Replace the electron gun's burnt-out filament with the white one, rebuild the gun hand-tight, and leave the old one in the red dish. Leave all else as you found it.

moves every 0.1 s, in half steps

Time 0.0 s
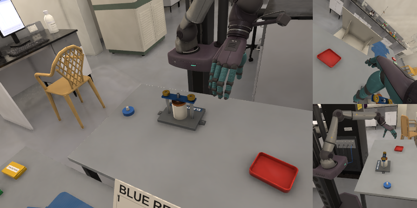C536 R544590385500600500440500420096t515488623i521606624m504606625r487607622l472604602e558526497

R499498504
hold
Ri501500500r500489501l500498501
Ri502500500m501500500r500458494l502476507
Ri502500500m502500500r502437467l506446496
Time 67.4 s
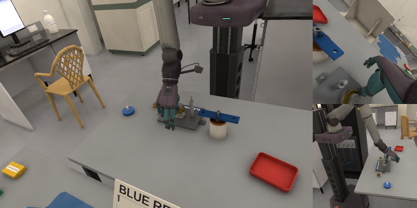C536 R497632401500600500469499405071t513509625i524595626m506594625r490540566l479539559e498498460

R542502506t512494500
R537502520t508491500
R528502531t504489499
R515500537t499488499
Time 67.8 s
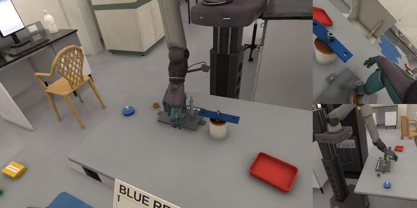C536 R503632403500600500469500405074t526505625i524595626m506594625r490540566l479539559e500497457

R500500538t495488498
R486500536t493489498
R475500529t491492498
R467498517t490496499
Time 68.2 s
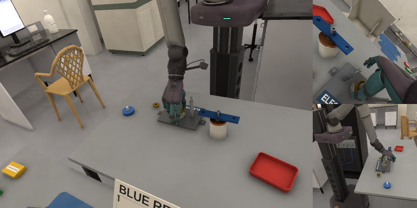C536 R502632409500600500468500405089t523491623i524595626m506594625r490540566l479539559e498497460

R463498502t488502500
R466498487t489506501
R474498474t492509501
R491498466t499509502
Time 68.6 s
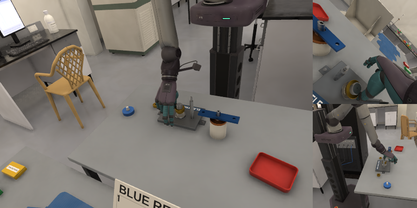C536 R495632407500600500469500405084t507495623i524595626m506594625r490540566l479539559e495497463

R507498467t504507502
R521498471t507506502
R529500480t509504501
R535500493t510500501
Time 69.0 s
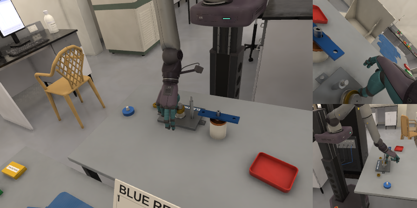C536 R497632401500600499469499405072t509507625i524595626m506594625r490540566l479539559e498497459

R540502506t511496500
R537502520t509492500
R530502531t507488499
R514502539t501485498
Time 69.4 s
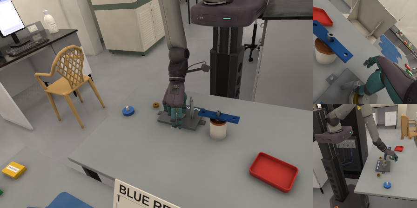C536 R503632402500600500469500405073t523507625i524595626m506594625r490540566l479539559e501496457

R500502540t496487498
R484500536t493491498
R480498537t491495499
R487494545t490501500
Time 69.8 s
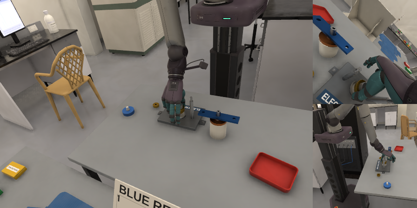C536 R501632409500600500468500405088t519491623i524595626m506594625r490540566l479539559e498496460

R499488548t491505501
R512480542t495506501
R514474528t500505501
R513474518t502504501
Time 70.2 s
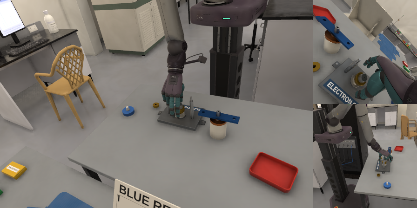C536 R502629415500600499469499405082t513497624i524595626m506594625r490540566l479539559e497493464

R508480511
hold
R501494504
hold
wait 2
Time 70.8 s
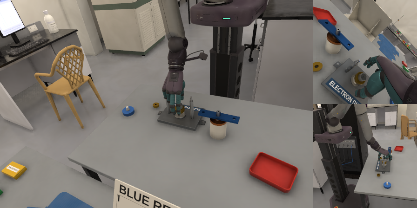C536 R503627416500600500469500405080t515499624i524595626m506594625r490540566l479539559e498491465

R502500502t500511500i499491499m500489500
Rt500512500i499490499m500488500
R504500503t500511500i500490500m500488500
R502500502t500510500i500487500m500488500
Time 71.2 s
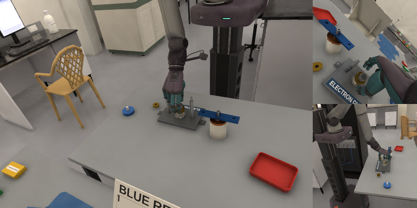C536 R504627416500600500469500405059t515510624i523585625m506583625r490540566l479539559e498491465

Rt500510500i500488500m500488500
Rt500509500i500488500m500488500
Rt500509500i500488500m500488500
Rt500510500i500488500m500488500
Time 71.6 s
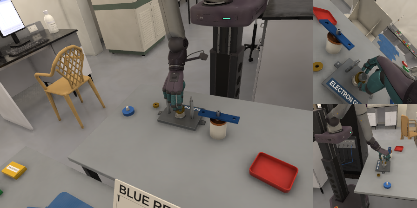C536 R504627416500600500469500405032t515521625i524570626m506568625r490540566l479539559e498491465

Rt500511500i500488500m500493500
Rt500511500i500494500m500495500
Rt500501499i500499499m500498499
Rt501506498i499498499m500495498r500500499
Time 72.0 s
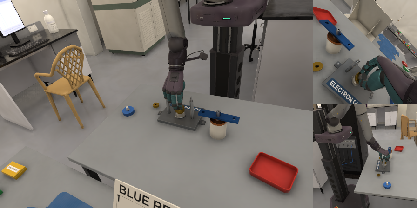C536 R504627416500600500469500405019t514528625i524561626m506562626r490540566l479539559e498491465

Rt502512496i499494498m500492496r500500497l501500498
Rt502516495i499493498m500491496
R502494502r500500497l501501497
R502490502500496500500t500516496i499492498m499490497r500500497
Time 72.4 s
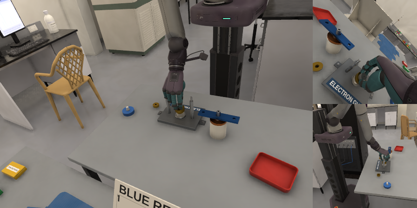C536 R504627416500600500469500405017t516528624i524560625m507561625r490540563l479539557e498491465

R502490502500474500500l501500498e474500537
R502492502500448500500r500500497l500500498e447516571
R502496502500430500500e424534602
R501496504500422500500t501517495m500491496r500501497l500500498
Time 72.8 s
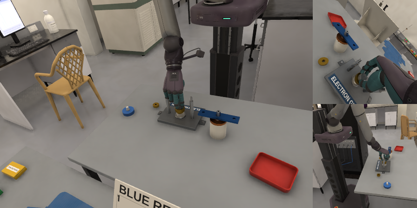C536 R504626416500600500492500400017t515528625i524559626m506560626r490540560l479539554e491492474

R501496504500420500500
R499496504500426500500i498494498r500501498l500501498
R495492503498448500500
R495490503
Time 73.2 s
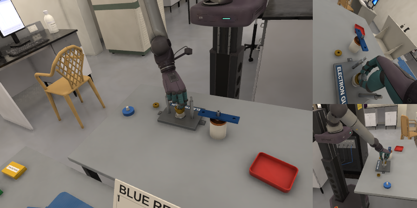C536 R504626417500600500534500406017t515528625i524559626m506560626r490541557l479540552e477508498

R500492502498490500500r500501499l500501499
R502496500
hold
Rr499501499
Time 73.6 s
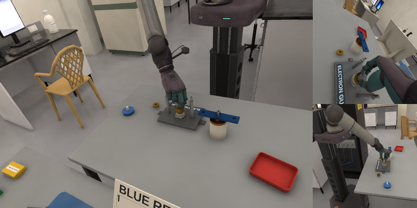C536 R504625417500600500538500407017t515528625i524559626m506560626r490542556l478541551e476511502

hold
hold
R502486502
R502468502
R500442500500504500500
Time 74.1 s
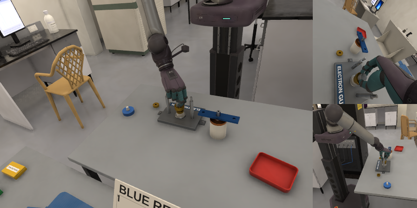C536 R504622417500600500538500407017t515528625i524559626m506560626r490542556l478541551e476510503

R498418500500510500500
R490396500500514500500
R476386500500518500500
R446402496500518500500
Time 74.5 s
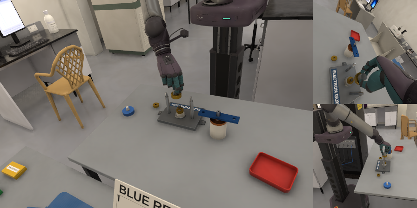C536 R501605416500600499530500405017t515528625i524559626m506560626r490542556l478541551e480497507

R414432493500520500500
R392480490502520500500
R382520488500520500500
R388554489500518500500
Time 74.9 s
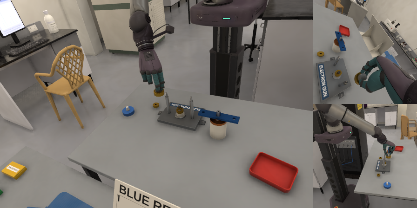C536 R483602414500600500519500402017t515528625i524559626m506560626r490542556l478541551e480497512

R396574490500520500500
R414592493500520500500
R430604493500520502500
R452616497500520502500t500516495r500501500
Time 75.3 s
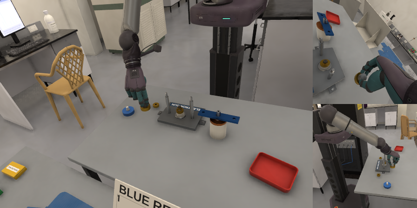C536 R470616413501600500509500400017t515528625i524559626m506560626r490542556l478541551e475511510

R466618499500520502500
R482604499500518502500
R492584501500518502500
R500556502
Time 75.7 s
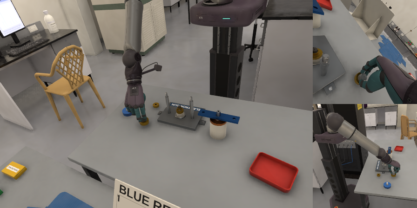C536 R465636413500600500496500400017t515528624i524559626m506560626r490543556l478541551e474522504

R502532500
hold
hold
hold
Rt500512497i499495498m500493497
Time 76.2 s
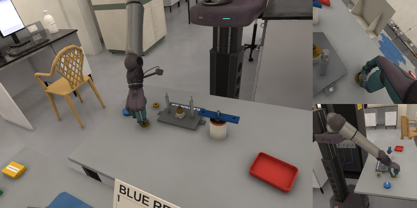C536 R465638413500600500495500400017t515528624i524559626m506560626r490543556l478541551e474524501

Rt500504499i500498499m500497499
Rt500499500i500501500m500501500
R502494502t500497500i500503500m500503500
R502482502t500496500i500506500m500505500
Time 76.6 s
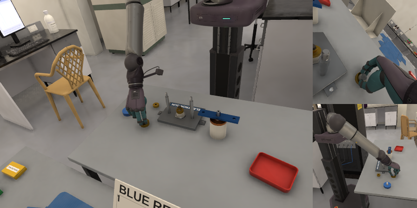C536 R465638413500600500495500400021t515525625i524561625m506562626r490543556l478541551e474523501

R502466502t500488500i500516500m500516499r500498503l500499501
R502442500t500493500i500513500m500512499r500499503l501498505
R502422500t500497500i500508500r500498507l500499504
R502412500m500501500r500500504l500499503
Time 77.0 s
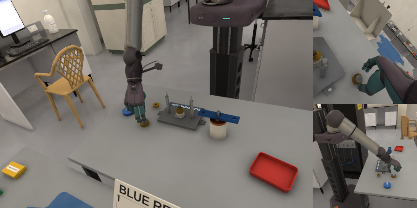C536 R465632413500600500495500400043t515517625i524575625m507575625r490542559l478540554e475517502

R502416502r500500504l500500502
R502442502r500500502
Rr500500502l501500502
Rr500500502
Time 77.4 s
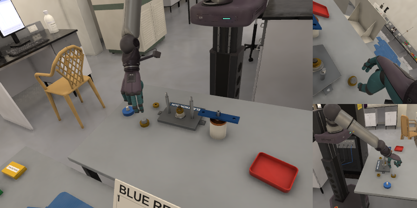C536 R465620413500600500495500400042t515518625i524575625m507575625r490541564l478539557e476508504

Rl501500502
Rr500499501
hold
Ri499501500m500499500l500500501
Rt500493501i498509502m499491497
Rt500482501i495520501m498475479
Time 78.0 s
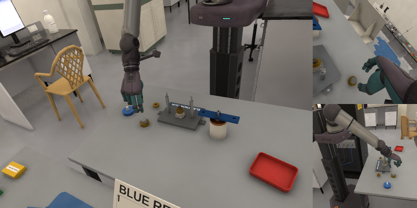C536 R465620413500600500495500400043t515517625i523578626m506573625r490540566l479539559e476508505

Rt500474499i494526498m499470459
Rt501477497i494520496m501480459
Ri496511497m501494476
Rm501498491
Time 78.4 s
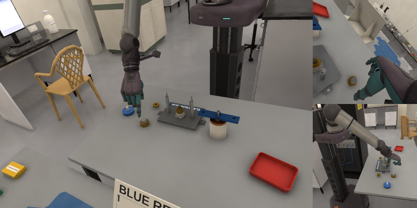C536 R465620413500600500495500400069t515490623i516604624m506543580r490540566l479539560e476508505

Rm501500495
Rm500500495
Rm500501497
hold
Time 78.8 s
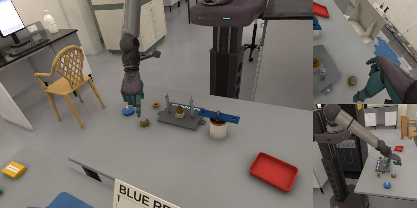C536 R465620413500600500495500400071t515488623i515606623m506543574r490540566l479539560e476508505

R504498501t500510502i500490502
R512492502t500516500i500482498
R526486504500498500500t500516496i500484496
R547476507500496500500t500513491i500486487
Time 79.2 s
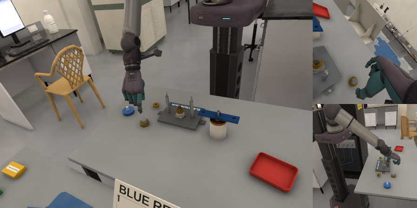C536 R466619413500600500495500400048t516503623i515588622m506544574r490540566l479539560e477507504

R570468509500494500500t500513484i501488485
R589458512t500512487i501489489
R605454512500496500500t500512491i501490495
R615458515500496500500t500503499i500500499
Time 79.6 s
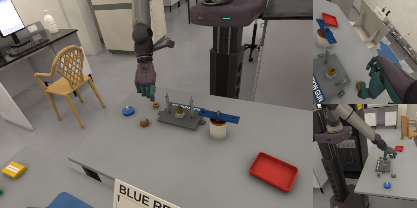C536 R480613414500600500498500400025t516519607i516574608m506544574r490540566l479539560e482495501

R617470514500494500500t501504498i501496498m500500498r500500499l500500499
R607508512t501502500i501497500m499500500r500500501l501500500
R591550512500494498500m500500501
R563588510t500502500i500498501m500500501r500500501
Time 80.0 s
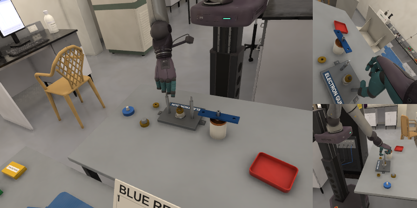C536 R500614416500600500501500400019t517522607i517570608m506543574r490540566l479539560e490485489

R538608506500496500500t500501499i500498499
R517602505500496500500t500505498i500495498m500500497r500500497l500500498
R510586503t500500499i500498500m500500499r500500499l499500500
R503558505t500503499i500497499m500500499r500500498l500500499
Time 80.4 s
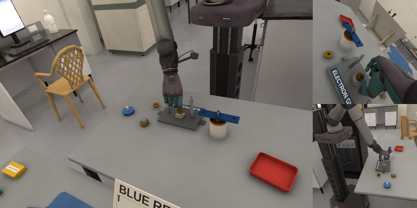C536 R503631417501600500503500400015t517525605i517566607m506543573r490540565l478539559e486497479

R502536502t500499501i499503501m500500502r500500501l500500501
R500518502
hold
Ri500501500
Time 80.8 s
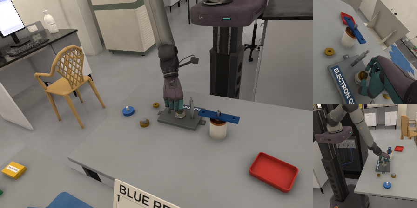C536 R503634417500600500503500400016t517525606i517569607m506543574r490540566l478539559e485502477

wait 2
Rt501505500i501495500
R500500500500498502500
Ri500495500
Rt500502500i500495500
